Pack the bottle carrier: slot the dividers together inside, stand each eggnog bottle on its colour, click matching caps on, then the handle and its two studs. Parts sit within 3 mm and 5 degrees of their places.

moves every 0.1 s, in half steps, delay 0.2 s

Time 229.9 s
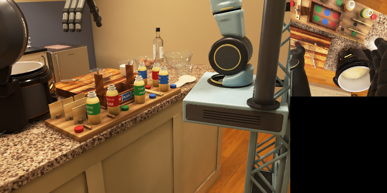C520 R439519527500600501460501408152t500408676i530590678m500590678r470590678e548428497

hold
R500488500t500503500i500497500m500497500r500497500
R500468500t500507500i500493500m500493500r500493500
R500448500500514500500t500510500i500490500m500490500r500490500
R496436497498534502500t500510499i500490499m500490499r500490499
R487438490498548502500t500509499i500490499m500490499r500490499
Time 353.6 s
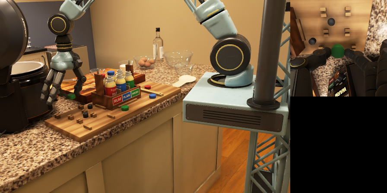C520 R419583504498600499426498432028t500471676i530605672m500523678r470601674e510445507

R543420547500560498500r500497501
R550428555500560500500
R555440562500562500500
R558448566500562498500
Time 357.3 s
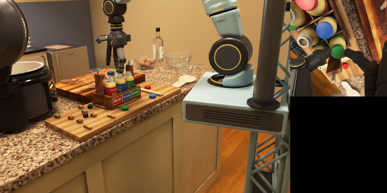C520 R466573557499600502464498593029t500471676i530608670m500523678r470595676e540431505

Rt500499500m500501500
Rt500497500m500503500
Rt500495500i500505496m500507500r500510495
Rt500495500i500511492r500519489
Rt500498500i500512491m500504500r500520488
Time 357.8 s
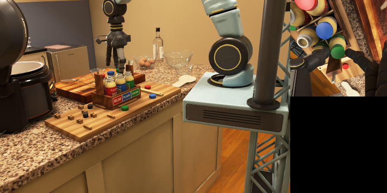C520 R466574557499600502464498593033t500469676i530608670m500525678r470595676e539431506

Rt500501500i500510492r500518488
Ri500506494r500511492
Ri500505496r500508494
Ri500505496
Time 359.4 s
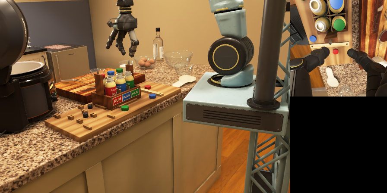C520 R478557566498600502432498573041t500466676i530625657m500531678r470625657e554427502

R559580546500454500500
R551590539502454498500
R540596531502456498500
R529598519502458500500
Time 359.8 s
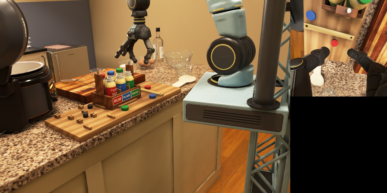C520 R492571577498600500412498547041t500466676i530625657m500531678r470624657e551429509

R517584511502468500500
R508566503502478500500
R500536500
hold
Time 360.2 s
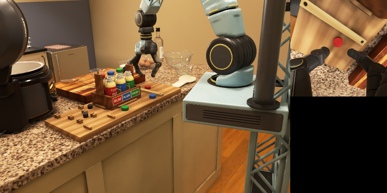C520 R499591582498600500402498520041t500467676i530625657m500531678r470624657e544434522

R500498500500500500500
hold
hold
R498518500
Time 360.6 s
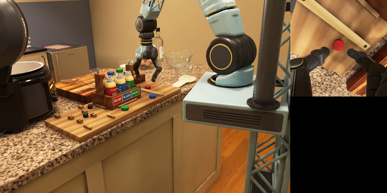C520 R499595582498600500401498515041t500467676i530625657m500531678r470624657e542435525

R496536499
R498548500
R500546500
R500530500
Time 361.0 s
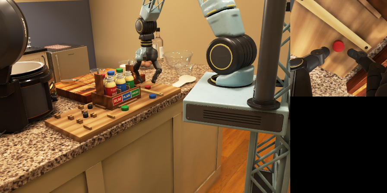C520 R498599582498600500401498515041t500467676i530625657m500531678r470624657e540437527

R500512500
hold
hold
Rt500502500m500498500
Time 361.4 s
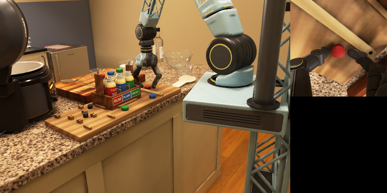C520 R498605582499600500401499515042t500466676i530625657m500531678r470624657e537439531

Rt500505500m500495500
R500502500
Rt500505500m500495500
Rt500505500m500496500
Rt500506500
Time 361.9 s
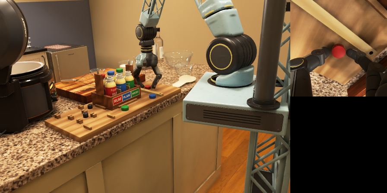C520 R499605582499600500401499515036t500468676i530625657m500528678r470624657e537439531

Rt500502499
Rt500508498i500497503m500490497r500497503
Rt500513496i500493506m500482494r500493506
Rt500517495i500493506m500479492r500493506
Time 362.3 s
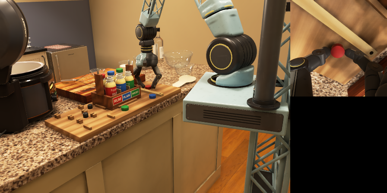C520 R499605582499600500401499515032t500469676i530625657m500524678r470624657e537439531

Ri500492506m500481493r500492506
Rt500517495i500492506r500492506
R498500500t500516495i500492506r500492506
R498480500i500492505r500492505
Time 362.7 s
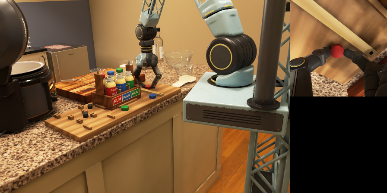C520 R499605582499600500401499515028t500470676i530616664m500521677r470616664e537439531

R498452500i500492505r500492505
R500418500t500514496i500492505m500482493r500492505
R500400498t500513496i500492505m500483493r500492505
R500390500m500483494r500492504
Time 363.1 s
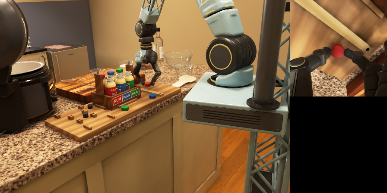C520 R498599582498600500401498515028t500471676i530606671m500522678r470606670e539437528

R498388500500496500500t500512496i500497501m500483494
R495388495500480500500
R488392486498460500500i500499500r500496501
R475402468498448498500i500496501r500497501
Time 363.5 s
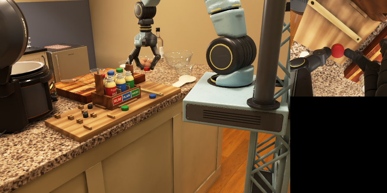C520 R498576581498600501401498513028t500471676i530599675m500522678r470598675e550430515

R462418447500444498500
R447440427500442500500
R441460416498442500500
R435480413498442500500
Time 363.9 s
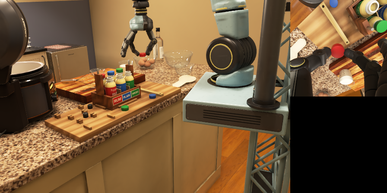C520 R492557574498600501403498477028t500471676i530596675m500522678r470594676e559426504

R433494410498442500500
R436502409500444500500
R436504409500444500500
R436504409498444500500
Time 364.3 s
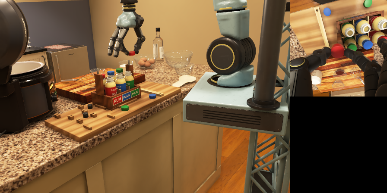C520 R480554555499600499421499439028t500471676i530595676m500522678r470594676e561425498

R434504408498444502500
R436508409498444502500
R441512414500446502500
R454522436500458500500
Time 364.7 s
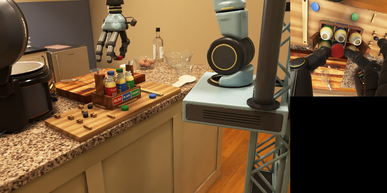C520 R466555536499600499451499413028t500471676i530595676m500522678r470594676e557426497

R472530461498474500500
R486522484498488502500
hold
hold
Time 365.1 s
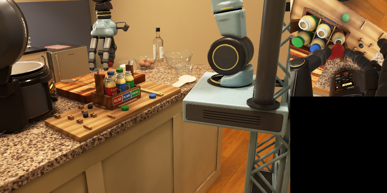C520 R458559525500600499476499403028t500471676i530595675m500522678r470594676e551427498

R502500500
R500504500500500500500
R502518500
R502534500
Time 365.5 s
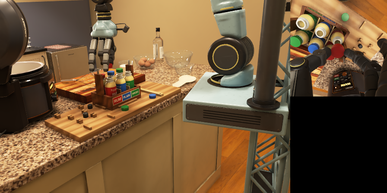C520 R458560524499600498476498403028t500471676i530595675m500522678r470594676e551427498

R502548500
R500550500
R500542500
R500528500
